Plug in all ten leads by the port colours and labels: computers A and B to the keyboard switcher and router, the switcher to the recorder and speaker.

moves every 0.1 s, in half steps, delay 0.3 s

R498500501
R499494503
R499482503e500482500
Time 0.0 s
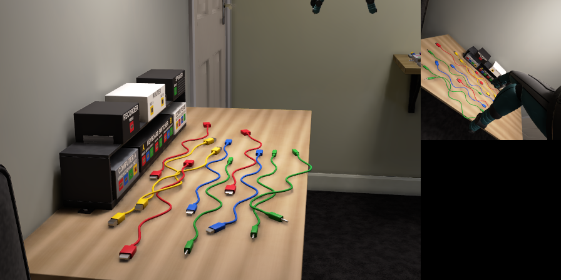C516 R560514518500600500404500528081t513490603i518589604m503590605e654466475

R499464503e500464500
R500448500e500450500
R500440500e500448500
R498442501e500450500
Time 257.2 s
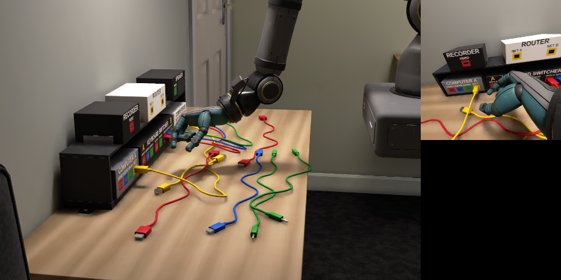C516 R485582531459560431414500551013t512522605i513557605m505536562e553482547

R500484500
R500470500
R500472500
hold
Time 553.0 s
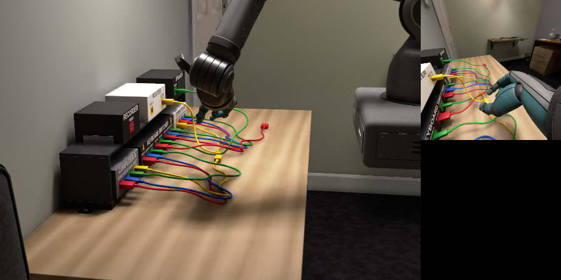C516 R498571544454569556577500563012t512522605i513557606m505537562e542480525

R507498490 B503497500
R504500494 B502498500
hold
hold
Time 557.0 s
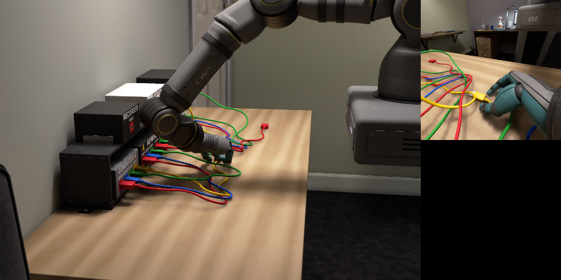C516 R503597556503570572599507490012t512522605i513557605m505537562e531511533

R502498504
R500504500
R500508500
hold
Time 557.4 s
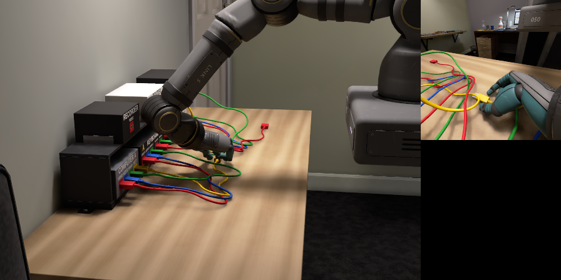C516 R503596557503570572599507490012t512522605i513557606m505537562e531510534

hold
hold
Rt500503500i499497500
R499502503501500502500t500505500i499495500
Ri500495500
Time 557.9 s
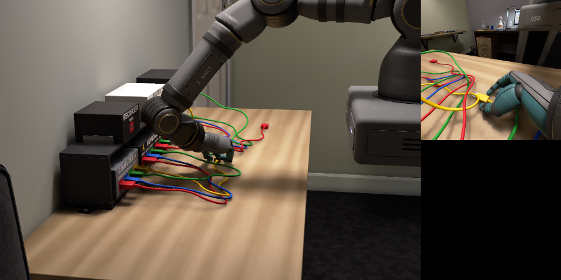C516 R503597557503570572599507490012t512522605i513556605m505537562e531511534

Rt500505500i500494500
Rt500505500i500493500
Rt500501499i500497499
Rt501507498i501491497m500500499
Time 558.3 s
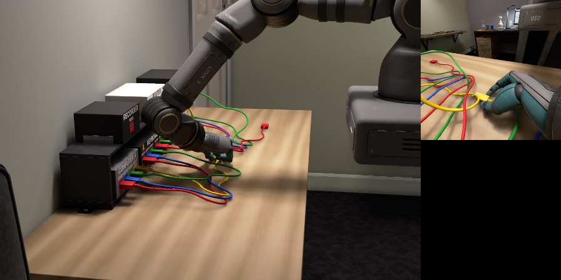C516 R503597557502569572599507490006t512526605i513553606m505537562e531511534

Rt502515495i503485494m500500497
Rt502520493i503481492
Rm500500497
Rt502518493i503483493m500500497
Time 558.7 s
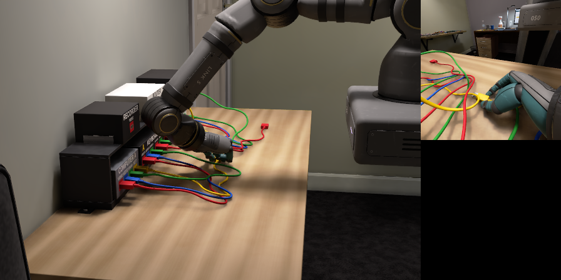C516 R503597558502569572599507490004t512527605i513550606m505537562e531511534

Rt502519492i503481492
Rm500500497
Rt502515494i499483493
Rt504512496i492486494m500500498
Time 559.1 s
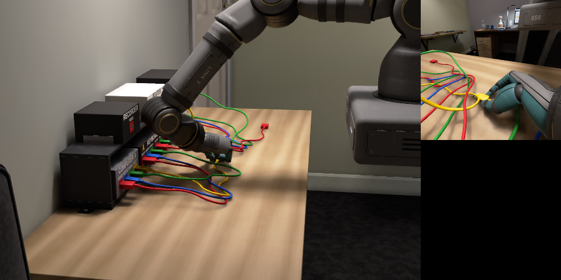C516 R503597558502569572599507490003t512529604i514550605m505537558e531511534

Rt506513496i493484493m500500498
Rt507515495i500481492m500500498
Rt505515495m500500498
Rt501506498i494493497m500501500
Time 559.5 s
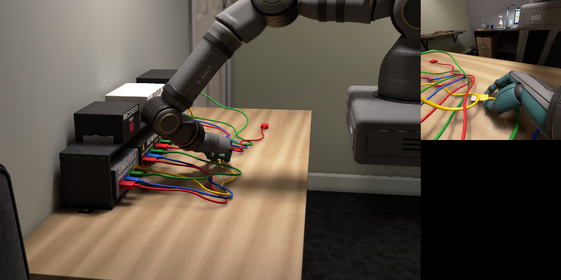C516 R503597558502569572599508490001t511530603i517551606m505537556e531511534

Rt499499500i492503501m500500501
Rt499498500i493504501
Rt500498500i499502500
Rt500497500i499502499
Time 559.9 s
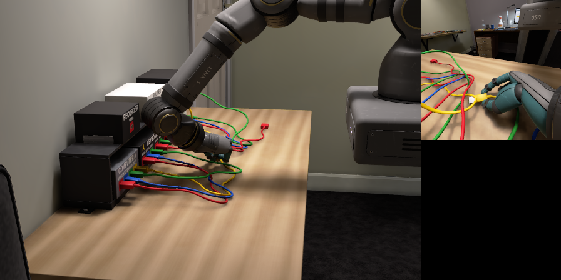C516 R503597558502569572599508490001t511530604i522550606m505538554e531511534

Rt500495500i499504499m500500501
Rt500492500i497505499m500499504
Rt500492501i497503500m500500505
Rt501494501i497501500m500500505
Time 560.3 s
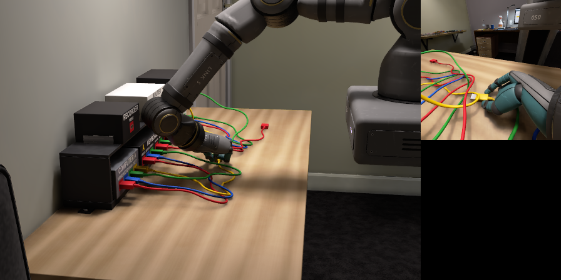C516 R503597558502569572599508490005t512528604i518554606m505537555e531511534

Rt501498501i497500500m500500504
R500496500t501501500
R500494500
R500494500t500502500i498500500
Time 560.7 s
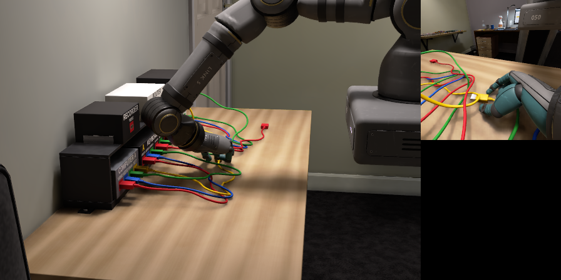C516 R503597558502569572599508490015t512520604i515557606m505537560e531511534

Ri499500500
R500500500
R500506500t500502500i500497500
Rt500505500i501494500
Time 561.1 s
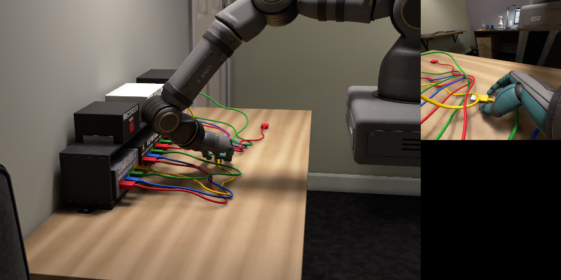C516 R503596558502569572599508490014t513521604i513557606m505536562e531510534

R501504502t500505500i501494500
Rt500505500i501493500
Rt500505500i500494500
Rt500501499i500497499
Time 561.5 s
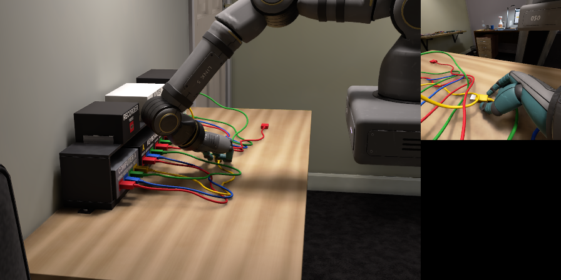C516 R503597557502569572599507490010t513523605i513556606m505536562e531510534

Rt501508497i501491496m500500499
Rt502515494i503484493m500500497
Rt502518494i503483493
Rt501512497i501490497m500500497
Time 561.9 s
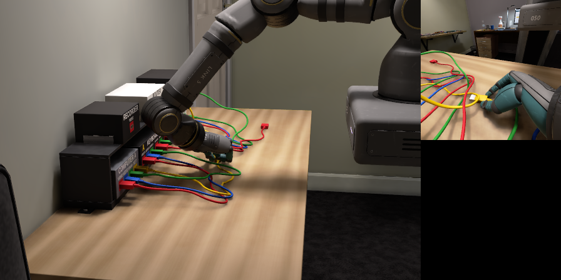C516 R503597557502569572599507490005t513526605i513551606m505537562e531511534

Rt501508498i500493498m500500497
hold
Rt501510497i501490497m500500497
Rt501509497i501491497
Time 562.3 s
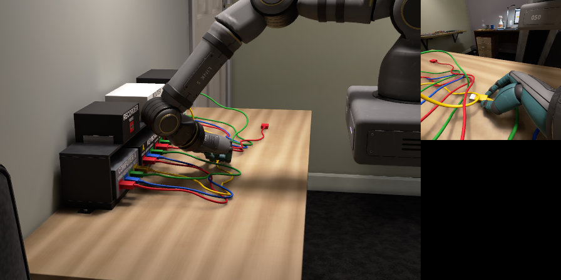C516 R503597558502569572599508490003t513528604i514550605m505537559e531511534

Rt501511496i501489496m500500498
Rt501514495i502487495m500500498
Rt501516494i502485494m500500498
Rt502517494i503484493m500501498
Rt502515495i503485494
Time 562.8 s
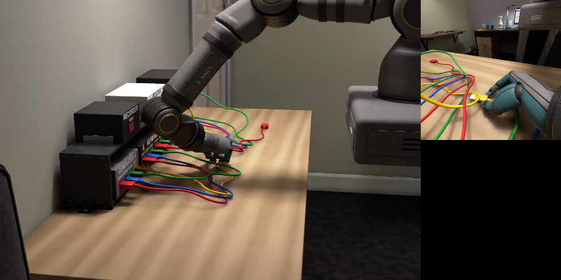C516 R503597558502569572599507490003t513527604i513550605m506537555e531511534

Ri502486495
Rt501509497i500492497
Rt501508498i500493498
Rt501510497i501491497
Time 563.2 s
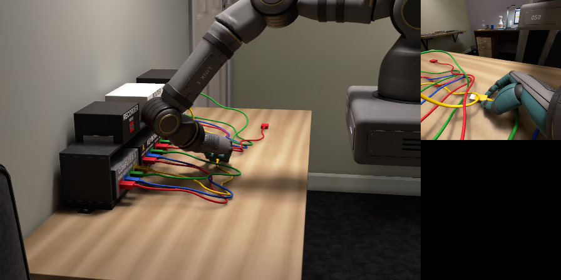C516 R503597557502569572599507490004t513527604i515549605m506538553e531511534

R503500497499498498500t501508498i501494498
R506498493
R509496485499494498500t501509498i501492498
R513494476500490496500t501507498i501494498
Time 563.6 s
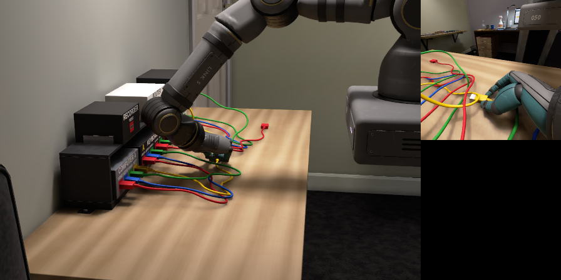C516 R503597558502569572599508490004t513527604i514550605m506538553e531511534

R516486473500480496500
R519478474499470494500m500500501
R517470479499460494500i500493498
R516468486502456495500
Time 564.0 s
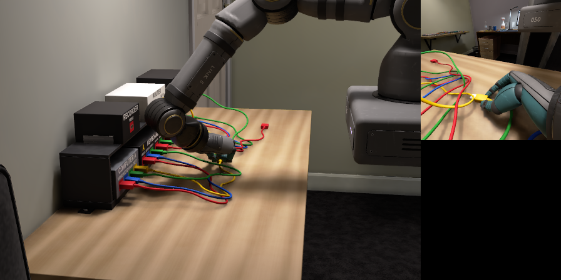C516 R505597554500569572600505494004t513527604i514550606m506538553e531509533

R512470492500458496500
R511474495501464497500
R507480497501474497500
R504486498501482497500
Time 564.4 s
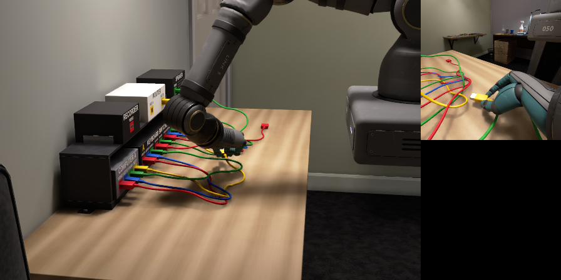C516 R507592551485569570598502519004t513527604i513551605m506538554e532500531

R502492499501490497500
hold
hold
Rt499506499
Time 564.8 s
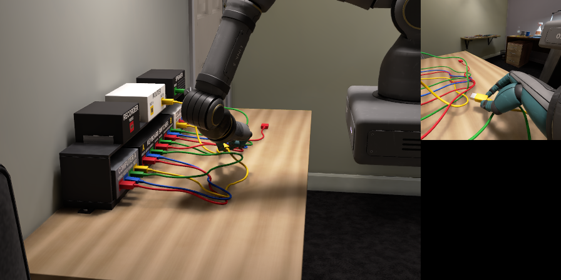C516 R508588550475570567594501534004t513527604i513551605m506538554e533493530

R501500502
hold
hold
R498496501500496500500
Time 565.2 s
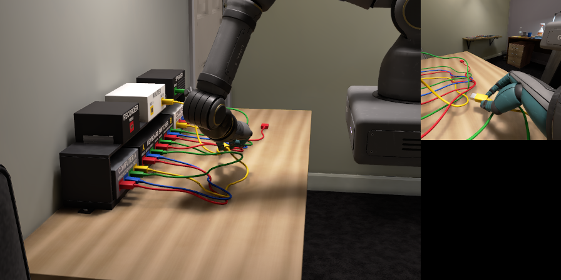C516 R508588550474569567593500536004t513527604i513550605m506538554e534493529

R496494502501492502500
R492488501499482503500
R488484503499474503500
R486478502501466502500e513468501
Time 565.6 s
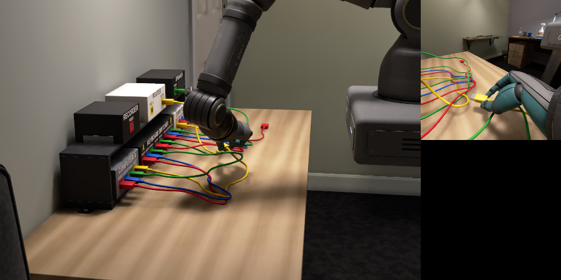C516 R508588550473569567593500537005t512527605i513550605m506538554e534492529

R484476503501462502500
R482474504501458502500
R480472505502458504500
R481472506502458504500
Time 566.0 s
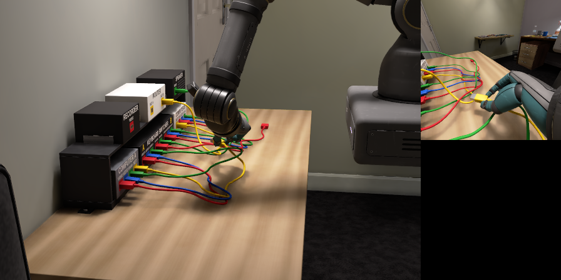C516 R506585550461569561585501552005t512527605i513550605m506538554e535488529

R481472506500458504500
R481472506499458503500
R480472505499458503500
R480474505499458503500
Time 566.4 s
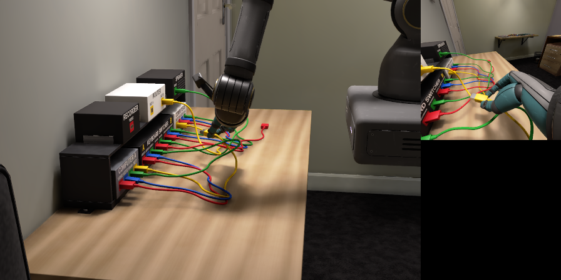C516 R502580550445568549568502573005t512527605i513550605m506538554e539481528

R478474505499458503500
R471472509499458503500
R461470511499460503500
R449472512499468503500
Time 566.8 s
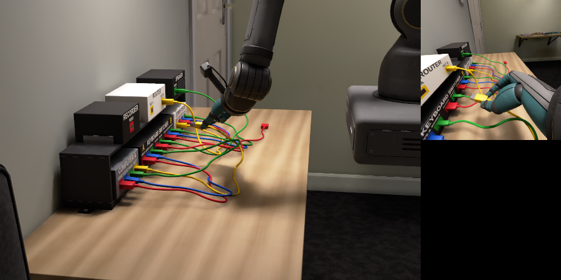C516 R497575550433567532547504588005t512527605i513550605m506538554e544474528

R438476513500478500500
R440482512500490500500
R448488511
R464492508
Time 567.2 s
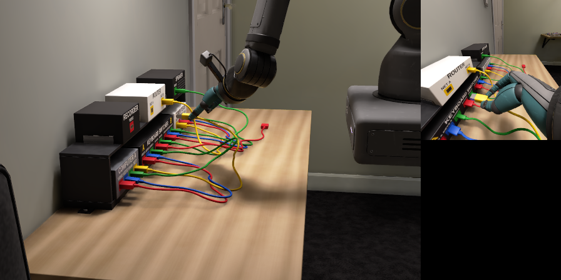C516 R490570552426566516525505597005t512527605i513550605m506538554e549469529

R476494506
hold
Rt501507497i501494498
hold
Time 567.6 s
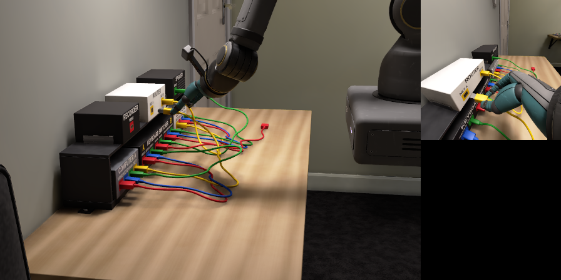C516 R481568553426566514522505597005t512527605i513550605m506538554e548469530

hold
hold
hold
R496500502499500498500
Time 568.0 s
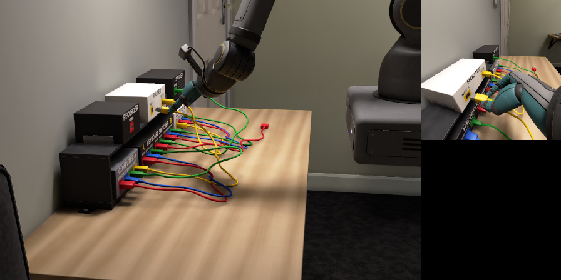C516 R480568553426566514522505597004t513527604i513550605m506538554e548470530

R493500503497502497500
R489500505496502495500
R489500505496502495500
R491502504
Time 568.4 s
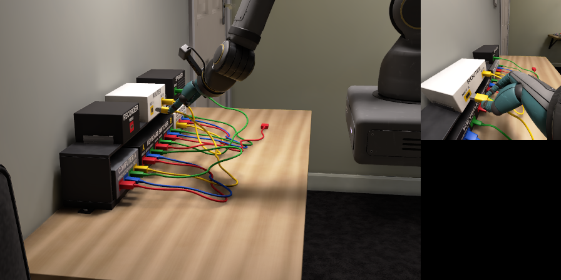C516 R480568553427566513522505597004t513527604i513550605m506538554e548470530

hold
R495500502
R494498501
R494498501
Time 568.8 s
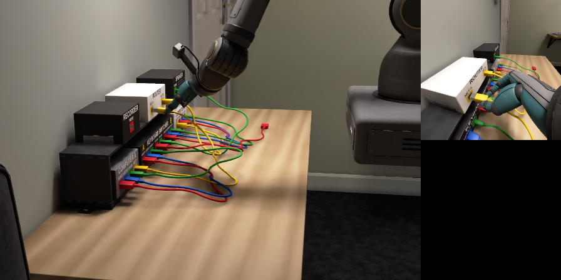C516 R478568554428568513524507597004t513527604i513550605m506538554e548470530

hold
R496500502
R496500502
hold
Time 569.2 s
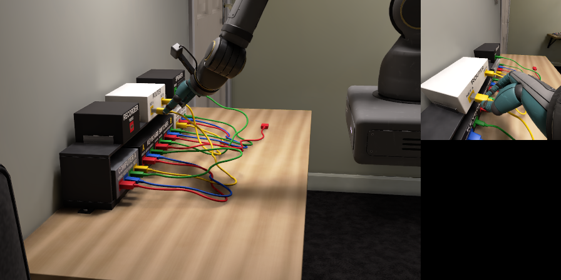C516 R477568554428569513524507597004t513527604i513550605m506538554e548470530

Rt501507498i502492497
Rt501509498i502490497
Rt501511497i502488496m500500499
R496498502t502513496i502487495
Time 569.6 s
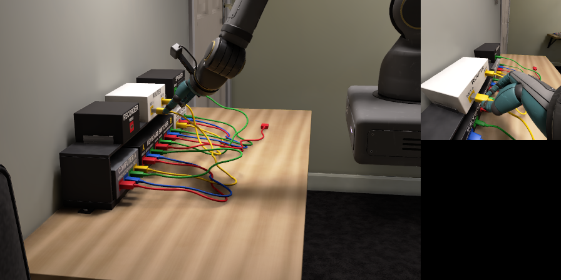C516 R477568554428569513524507597004t512528604i513551605m506538554e547471530

R494498501t502514496i502486495
R492498501
R490500502
hold
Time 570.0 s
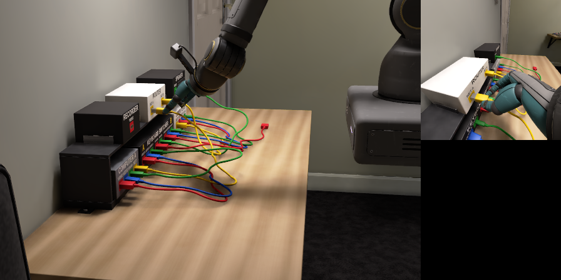C516 R477568554428569513524507597004t512528604i514550605m506538553e547470530

hold
hold
R491500500t504516494i503482492
R488500497t506526488i505472486
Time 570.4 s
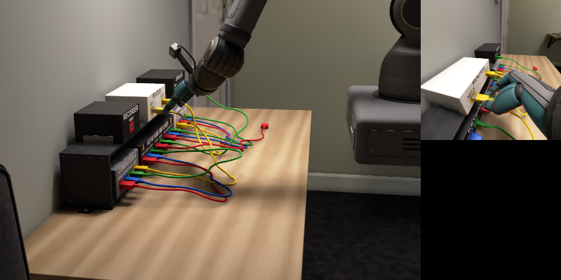C516 R476568554428569513524507597003t511529604i513551605m506538553e547471530

R485500496t507530484i507469482
R482500495i507468482
R482500495
R482500495
R480500496
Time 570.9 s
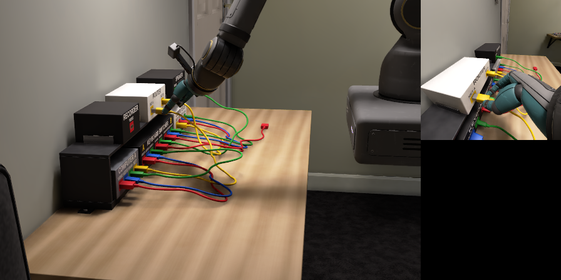C516 R476568554428569513524507597002t510530603i513550605m506538553e547471530

hold
R479502498
R478502499
R475502498
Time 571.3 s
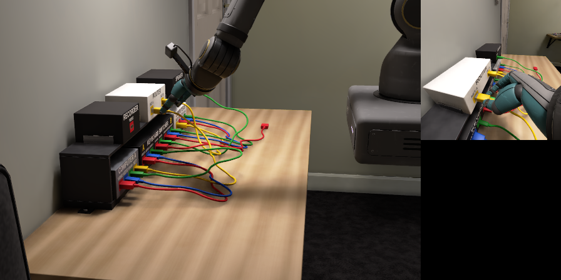C516 R475568554429569514525506597001t511531603i513551605m506538553e546471530

R475500498t506528485i507467481
R475502498
hold
R477502497
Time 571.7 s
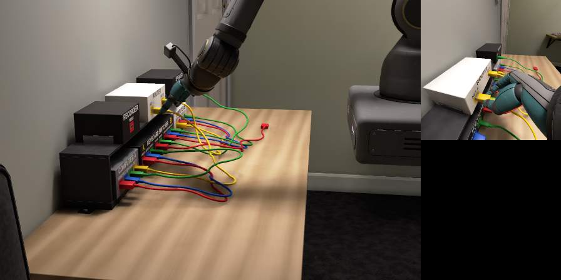C516 R474568554429569514525506597001t510531603i513551606m506538553e546472530

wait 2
R479504496
R478504495e496508506
R477502493
R476500491
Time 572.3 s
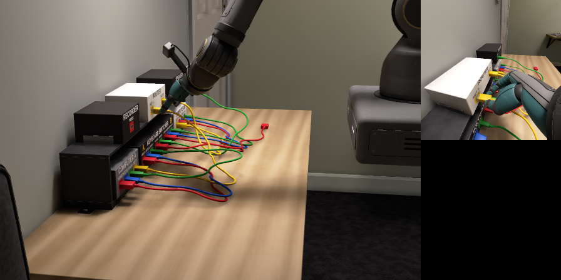C516 R474568554429569514525507597000t508532602i513552606m506538553e546472530

R476498491
R476496491
R478496495
R479498496
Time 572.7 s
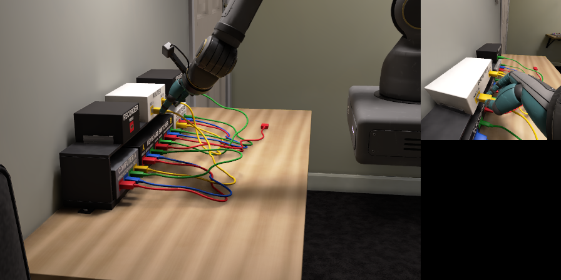C516 R474567554429569514525506597000t507533602i513553606m506538553e546472531

R479502498
hold
R483502497
R482502495
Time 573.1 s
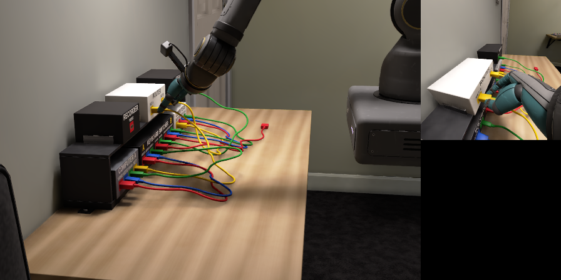C516 R473567554429569514525506597000t508533602i513553606m506538553e546472531

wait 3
R488500497t504514495i503481493
R493500499t499500500i500499500
R496500500t500499500i500501500
Rt500499500i500501500
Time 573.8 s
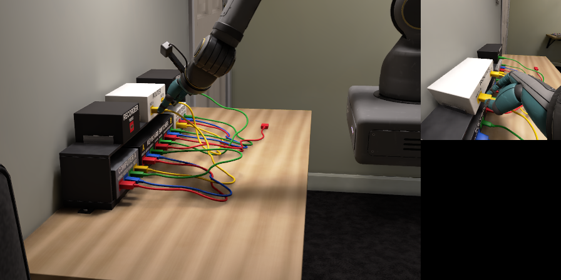C516 R473567554429569514525506597000t508533602i513553606m506538553e546472531

Rt501498500i500501500
Rt501497500
Ri500501499
hold
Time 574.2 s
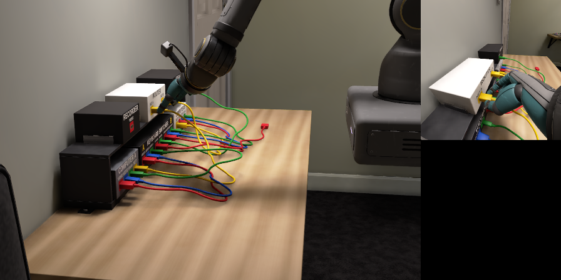C516 R473567554428568513524507597003t507532602i512556606m506538553e546472531

hold
R504494500
R511488500t501494501i500504500m500499502
R521474497500502500500t502492502i500503500m500499506
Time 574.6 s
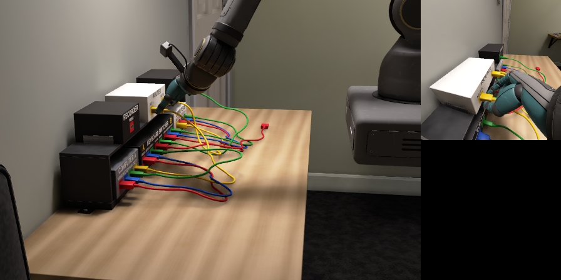C516 R472567553428568513524507597006t508529602i512557606m506538553e546472531

R532462499500504500500t503492502i500501500m500498506
R548454509504512498500t503495501m500499506
R561458523507520497500m500500504
R563474537513530494500
